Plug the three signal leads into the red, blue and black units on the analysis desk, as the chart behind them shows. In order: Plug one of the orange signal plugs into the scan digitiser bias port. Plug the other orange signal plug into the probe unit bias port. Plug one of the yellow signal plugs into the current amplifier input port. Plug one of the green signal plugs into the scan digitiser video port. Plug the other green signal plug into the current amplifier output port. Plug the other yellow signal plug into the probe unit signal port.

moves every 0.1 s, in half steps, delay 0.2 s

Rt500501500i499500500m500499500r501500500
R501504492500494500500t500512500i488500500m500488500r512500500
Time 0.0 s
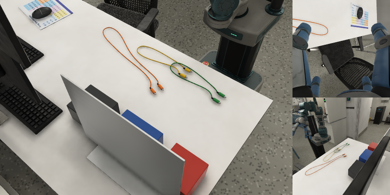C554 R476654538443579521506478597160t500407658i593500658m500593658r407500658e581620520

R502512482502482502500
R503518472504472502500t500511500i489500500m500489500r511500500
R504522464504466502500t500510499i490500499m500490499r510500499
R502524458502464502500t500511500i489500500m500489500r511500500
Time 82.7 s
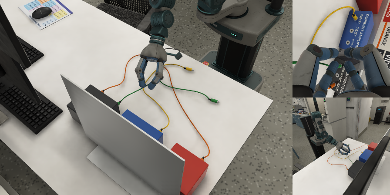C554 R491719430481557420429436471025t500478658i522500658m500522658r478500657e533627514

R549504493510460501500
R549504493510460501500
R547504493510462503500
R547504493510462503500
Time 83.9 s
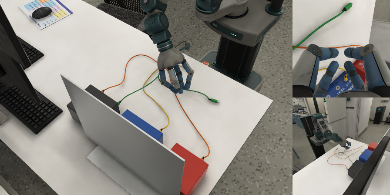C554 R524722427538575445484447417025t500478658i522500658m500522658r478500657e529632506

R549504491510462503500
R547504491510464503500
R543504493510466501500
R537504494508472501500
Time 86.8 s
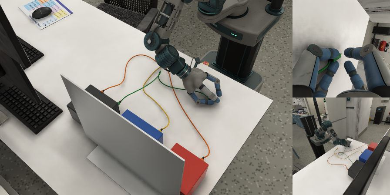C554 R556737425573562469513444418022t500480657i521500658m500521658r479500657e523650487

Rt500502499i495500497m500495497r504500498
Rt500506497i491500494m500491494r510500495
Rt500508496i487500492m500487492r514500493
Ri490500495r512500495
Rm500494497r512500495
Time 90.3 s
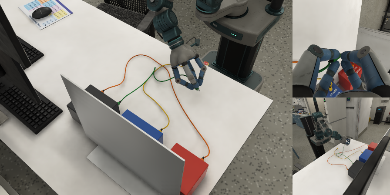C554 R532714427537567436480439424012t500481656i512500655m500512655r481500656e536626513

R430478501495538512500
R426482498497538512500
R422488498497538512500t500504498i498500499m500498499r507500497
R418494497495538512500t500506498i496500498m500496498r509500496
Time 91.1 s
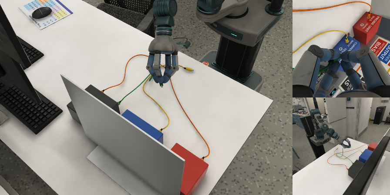C554 R501707426490565424456429445010t500482656i511500654m500511654r482500656e544623518

R412500493495540512500r513500494
R411500488497540512500
R410502480497538512500
R414506455497530512500
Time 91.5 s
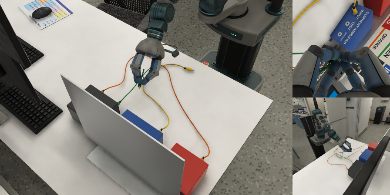C554 R481706425465561429448424461008t500483656i510500654m500510654r483500656e544624512

R423508429497522508500
R437510409500512504500
R450512404
R465518416500502502500
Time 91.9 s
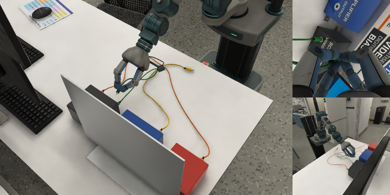C554 R462707416446556437446420474008t500483656i510500654m500510654r483500656e539630499

R479524437
R493526471
R504524500
R507516511t500507497i495500497m500495497r511500495
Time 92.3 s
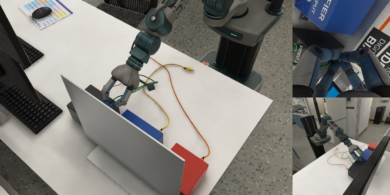C554 R454711399444556439446419475008t500483656i510500654m500510654r483500656e534641486

Rt500504499i499500499m500499499r506500497
Rt500503499i501500500m500501500r505500498
R500502498
Ri499500500
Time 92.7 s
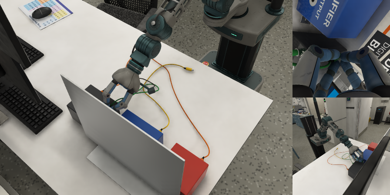C554 R454714400444555439447419476009t500482656i511500654m500510654r482500657e533641486

Rt500503499i499500500r505500498
Rt500501500i503500501m500504501r502500499
Rt500498500i508500502m500508502r498500500
Rt500497500i509500502m500509502r497500500
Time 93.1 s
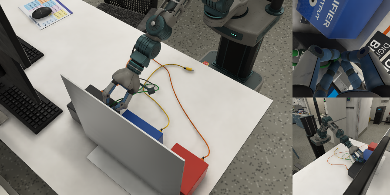C554 R454714400444555439447419475011t500482657i512500655m500512655r482500657e533642486

Rt500497500i507500502m500507502r497500500
hold
R500502502r498500501
R500504504
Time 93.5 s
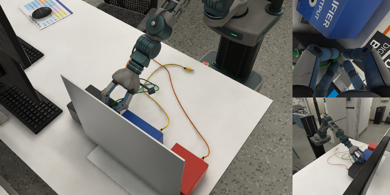C554 R454714400444555439447419475023t500479657i521500657m500520657r479500657e533642486

R501504506
R501506508r501500500
R501504508
hold
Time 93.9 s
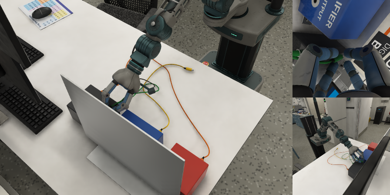C554 R455715400444556439447419475024t500478657i521500657m500521657r477500658e533641486

hold
Rt500501501
hold
hold
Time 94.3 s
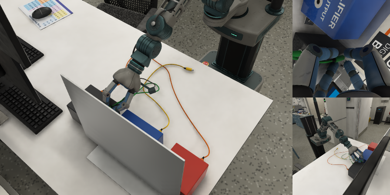C554 R455715401444555438447419475024t500478657i521500657m500521657r478500658e533641486

hold
hold
R498502500494514501500t500500499
R500502502487526505500
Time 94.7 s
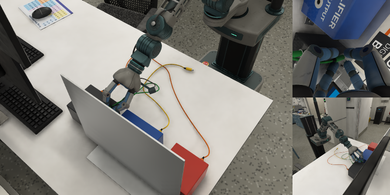C554 R455715401444555438447419475023t500479658i521500657m500521657r479500658e533641486

R500502502491520505500
hold
hold
Rr499500500
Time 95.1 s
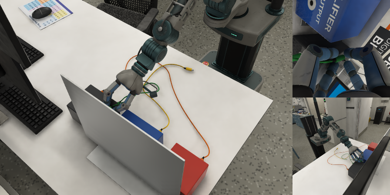C554 R455715401436551443446417486024t500479657i521500658m500521657r479500657e537641483

hold
Rt500505500i495500500m500495500r505500500
R500500500r504500500
Rt500503500i495500500r504500500
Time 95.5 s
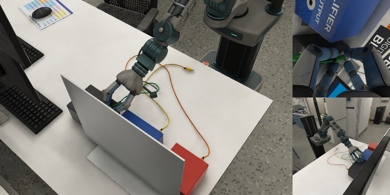C554 R455715401435551443446417487024t500479657i521500658m500521657r479500657e537642483

Rt500500499i495500500m500495500r499500500
Ri495500500m500495500
Rt500500499i495500500m500495500
Ri495500500m500495500r499500500
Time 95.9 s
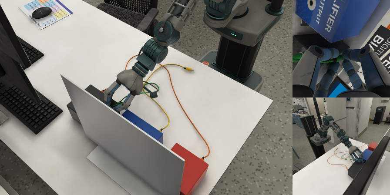C554 R455715401435551443446417487018t500479658i516500658m500516657r481500658e537641483

Ri495500500m500495500
Ri494500500m500495500
Ri494500499m500494499
Rt500508496i487500492m500487492r512500494
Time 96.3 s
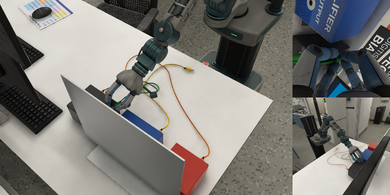C554 R455715401435551443446417487014t500479658i511500658m500511658r480500658e537641483

Rt500516492i476500483m500476483r524500487
Rt500522488i468500475m500468475r532500480
Rt500518490i471500479m500472480r527500484
Rt500514493i477500484m500478485r520500488
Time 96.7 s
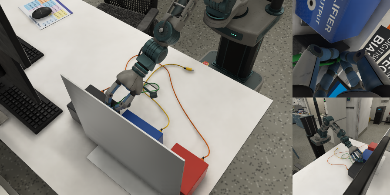C554 R455715401435551443446417487009t500481656i509500658m500509657r483500656e537642483

Ri477500485
hold
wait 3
R500496502500498500500
R500492504504492498500
